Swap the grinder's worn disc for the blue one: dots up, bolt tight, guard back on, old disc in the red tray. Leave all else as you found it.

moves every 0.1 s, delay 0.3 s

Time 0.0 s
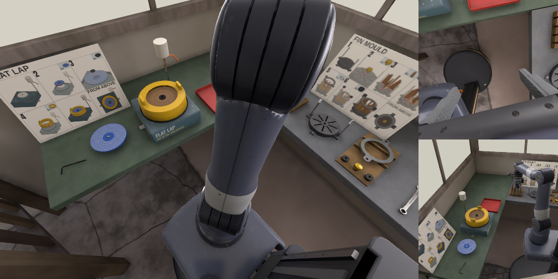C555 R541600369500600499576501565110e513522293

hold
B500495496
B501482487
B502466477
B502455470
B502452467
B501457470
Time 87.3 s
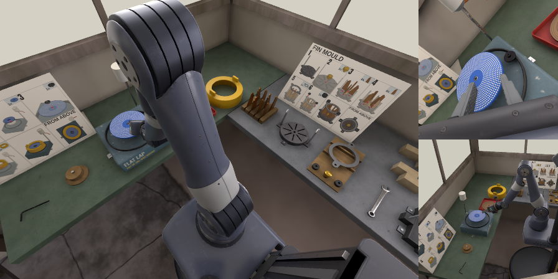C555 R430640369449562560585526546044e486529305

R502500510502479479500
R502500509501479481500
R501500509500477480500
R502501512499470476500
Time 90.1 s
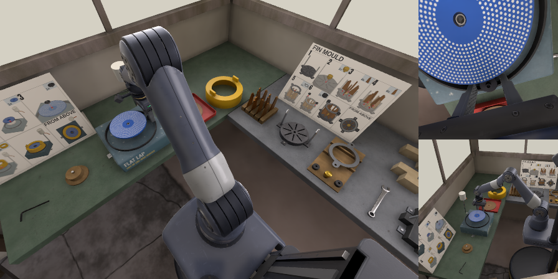C555 R432655387500600500434500575044e473548331

R501499499500500500462
hold
hold
hold
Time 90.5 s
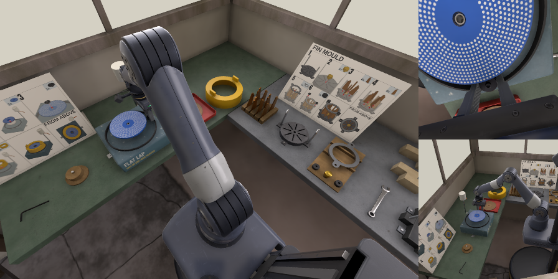C555 R433655387500600500434500575031e473549331

R500492500
R501484500
R501472499
R500464499500498500500
R497467496500491500500
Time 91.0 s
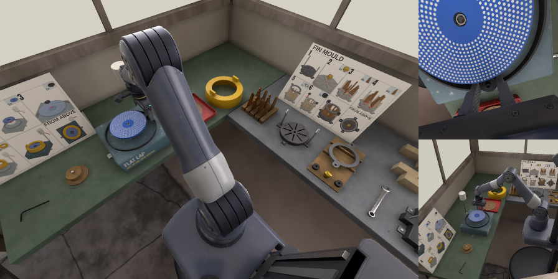C555 R432654387500600500434500575030e473548331

R492475492500481500500
R486487487500468500500
R482496482500458500500
R480501480501454500500
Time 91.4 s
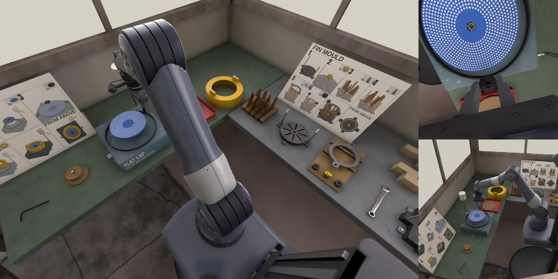C555 R432641387500600500430500571030e475543327

R480501481501453500500
R480501481500453500500
R481501482500455500500
R485504485500464500500
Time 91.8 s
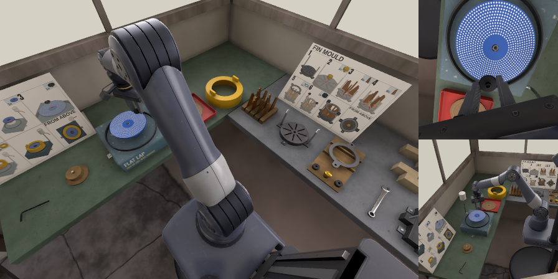C555 R424638380500600500402500521030e473542323

R490508490500475500500
R495509495500487501500
R499506498500496501500
R501503499
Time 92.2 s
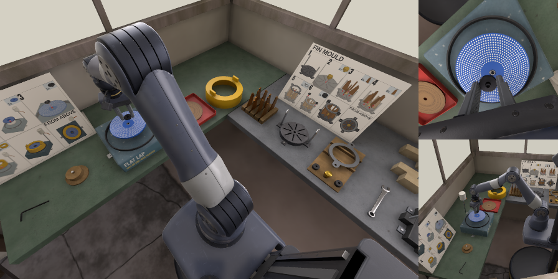C555 R416639373500600500410500457030e469542320

R501501500500500500500
R501499500
hold
hold
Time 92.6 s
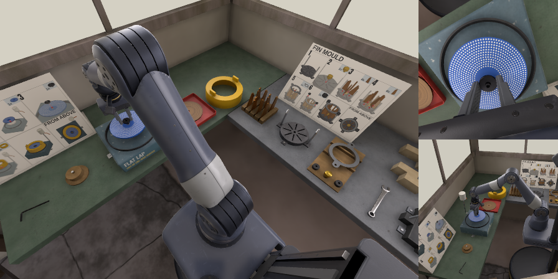C555 R414643371500600500415500447030e468543320

R501500499
R501501499
R501503500
R501504500
R501504500
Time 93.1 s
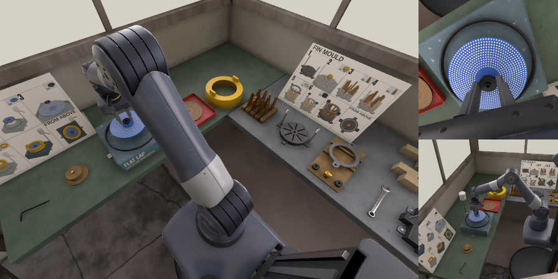C555 R414643371500600500415500447030e468544320

R501504499
R501504499
R501504500
R501499500
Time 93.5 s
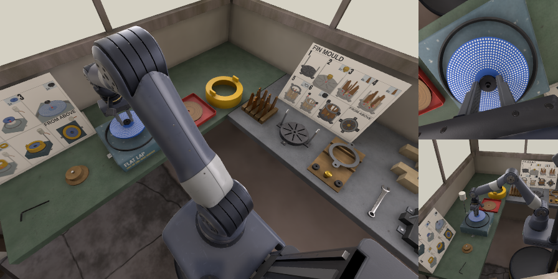C555 R414645371500600500415500447030e467544321

hold
hold
hold
hold
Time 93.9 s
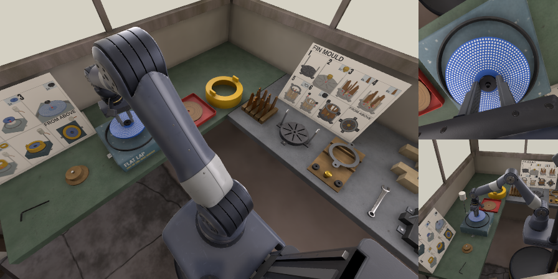C555 R414646371500600500415500447030e467545321

hold
R501499499500525500500
R501499499500550500500
R501499499499557500500
R501499499499558501500
R501499499500559501500
R501499499500559501500
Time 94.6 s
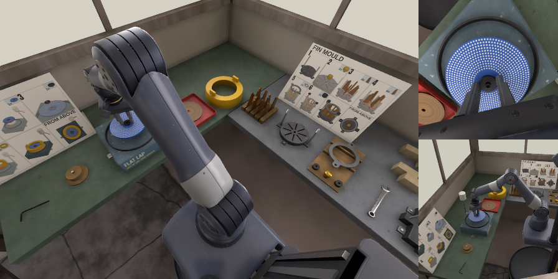C555 R414646371500600500400500492030e467545321

R501499499500559501500
R501499499500559501500
R501499500500558501500
R500499500500559501500
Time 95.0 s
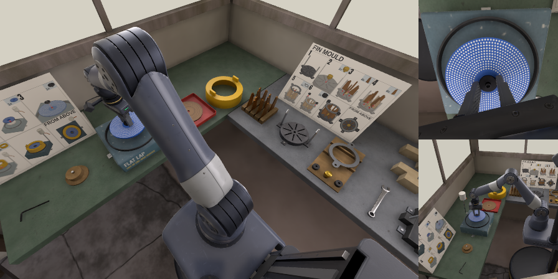C555 R415646371501600500424500564030e467545321

R500499500500559501500
R500499500500558501500
R500499500500558501500
R500499500500558501500
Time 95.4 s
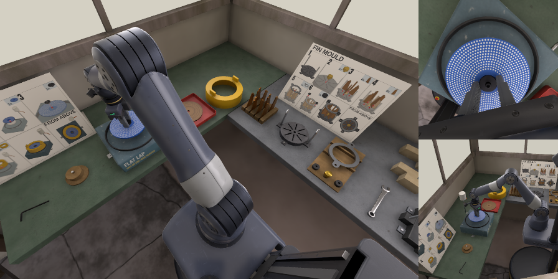C555 R415646371501600500514500599030e467545321

R501499500500559501500
R501499500500560501500
R501499500500559501500
R501499500500558501500
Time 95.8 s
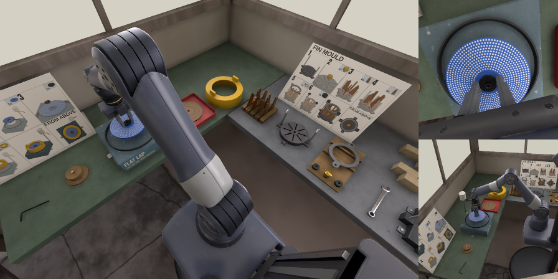C555 R415646371501600500586499551030e466545321

R501499500500559502500
R501500500500559502500
R501500500500559501500
R501500500500559501500
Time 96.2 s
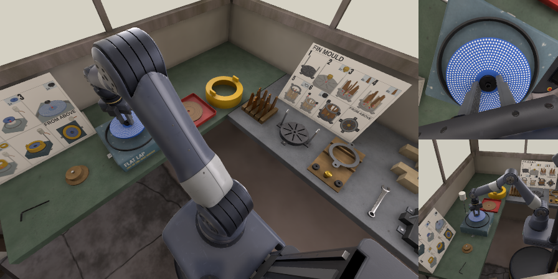C555 R415646371501600500594499465030e467545321

R501500500500559501500
R501500500500559500500
R502500500500558500500
R502500500500555500500
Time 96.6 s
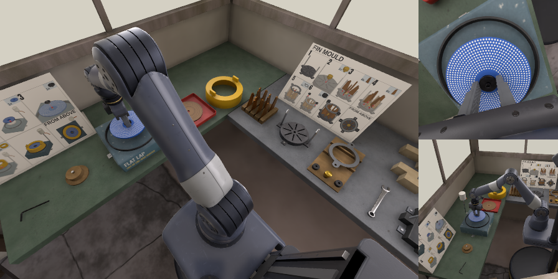C555 R414646371500600500542500409030e467545321

R502500500500535500500
hold
hold
R501500499500500500500
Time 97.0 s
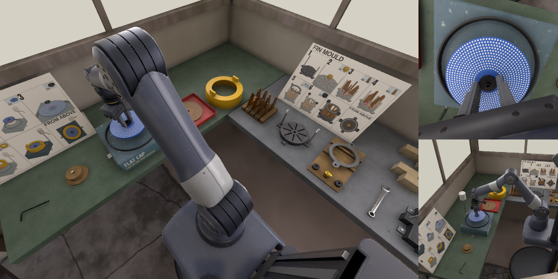C555 R414646371500600500452500412030e467545321

hold
hold
R502500500500500500510
R502500500500500500509
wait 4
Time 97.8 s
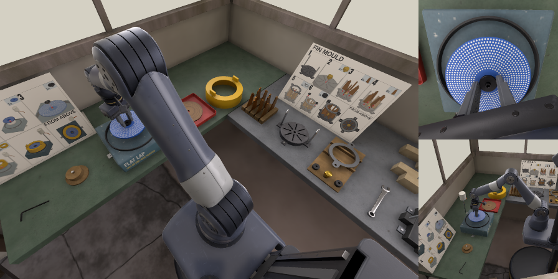C555 R414646371500600500448500415030e467545321

R500499499500496500500
R500498499500475500500
R501498500500452500500
R501499500500443500500
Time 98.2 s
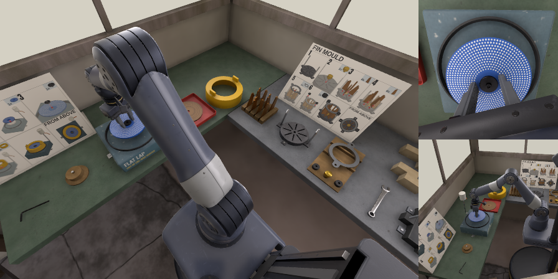C555 R415646371500600500450500414039e467545321

R501500500501442500500
R501499499501442500500
R501499499500441500500
R501499500500441500500
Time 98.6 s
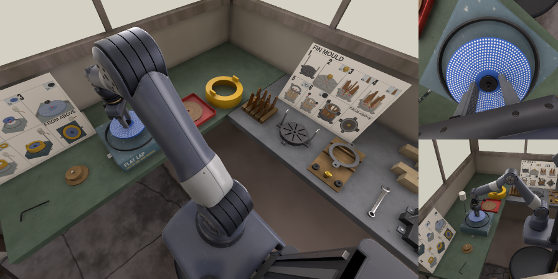C555 R414646371500600500516500401039e467545321

R501499500500441500500
R501499499501441500500
R501499500501441500500
R501499500500441499500
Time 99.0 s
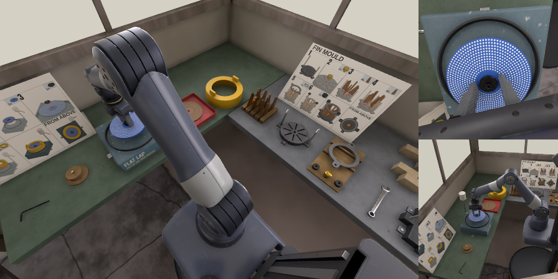C555 R415646371500600500587500451039e467545321

R501499500500442499500
R501499499500442500500
R501499499501441500500
R501499500501441500500
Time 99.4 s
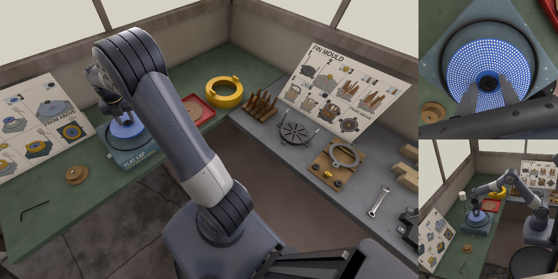C555 R414646371500600500588500548039e467545321

R501499500500441500500
R501499500500442500500
R501499499501440500500
R501499499501441500500
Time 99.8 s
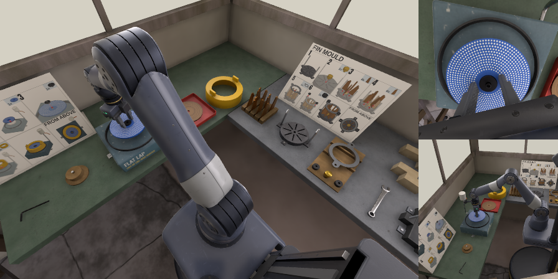C555 R414645371500600500528500596039e467545321

R501499500500441499500
R501499500500441499500
R501499500501441500500
R501499499501441500500
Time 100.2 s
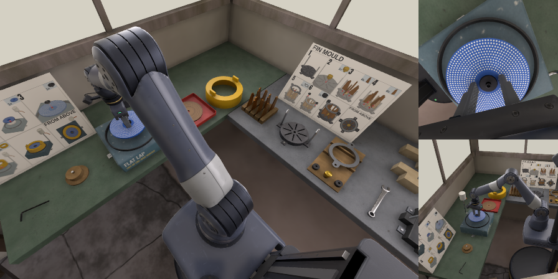C555 R414645371500600500434500575039e467545321

R501499499500441500500
R501499500500441500500
R501499500500446500461
R501499500500466500500
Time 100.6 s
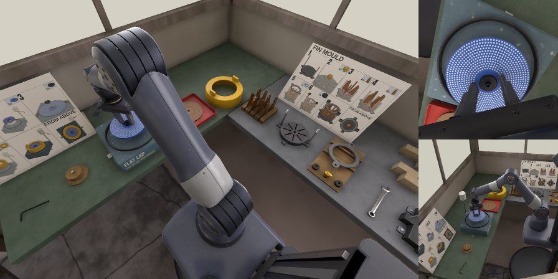C555 R414645371500600500400500494039e467544321

R501500500500488500500
hold
R501500500501504500500
R501500500500525501500
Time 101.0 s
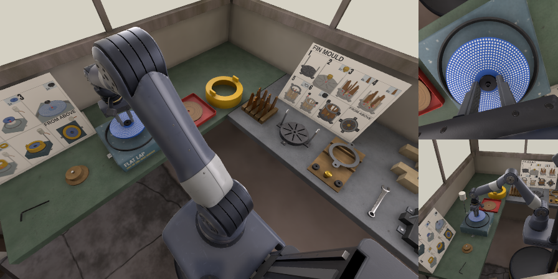C555 R414645371500600500416500445031e467545321

R501500500500547501500
R501500500500557500500
R501500500500559500500
R501500500500559500500
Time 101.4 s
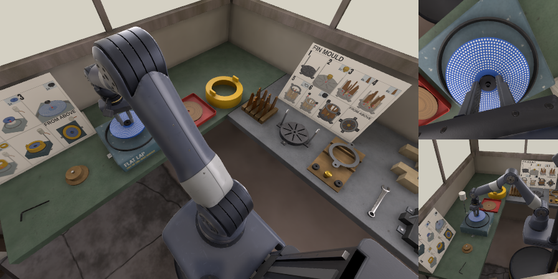C555 R414645371500600500405500468030e467544321

R501500500499558501500
R501500499499558501500
R501500499500559500500
R501500499500559500500
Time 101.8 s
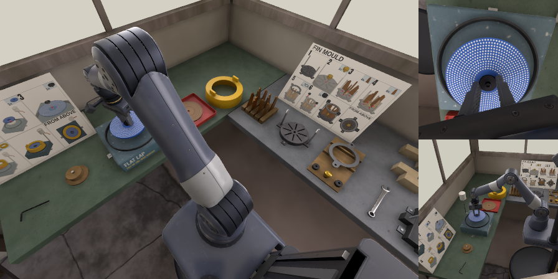C555 R414645371500600500416500554030e467544321

R501500499499558501500
R501500500499559501500
R501500500499560500500
R501500500499559500500
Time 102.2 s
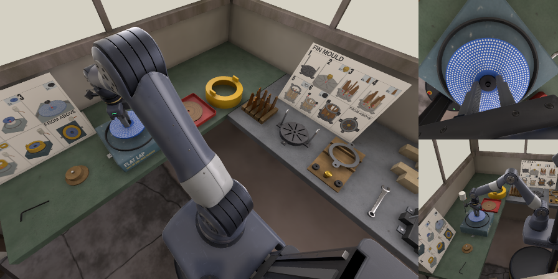C555 R415645371500600500489500599030e467544321

R501500500499559501500
R501500500500559501500
R501500500500558501500
R501500500500560501500
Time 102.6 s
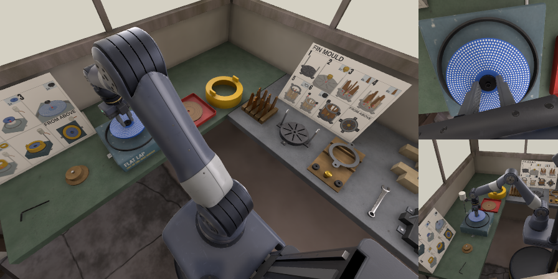C555 R415645371501600500572499570030e467545321

R501500500500560501500
R501500500500558501500
R501500500500559502500
R501500500500559502500
